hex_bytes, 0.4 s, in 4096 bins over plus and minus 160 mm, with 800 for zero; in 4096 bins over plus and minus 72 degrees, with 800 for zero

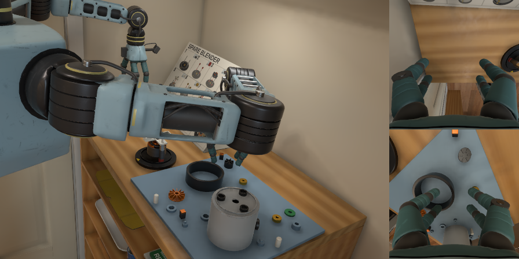R 139 487 846, -1 100 0, 100 1 -2, 50, tips 18 -33 131, 19 33 131, -19 33 131, -19 -33 131. L -170 416 1191, 0 100 -1, 52 -1 -85, 91, tips 18 53 131, 19 -54 131, -19 -53 131, -19 53 131. Base. Camera 577, 5 44 90, 99 -10 0

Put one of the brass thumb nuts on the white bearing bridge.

7469DC97E7FE80788C8CC8008008008008008008008008008008008008028048008008008002FA800800800800800800800800800800800800800800800
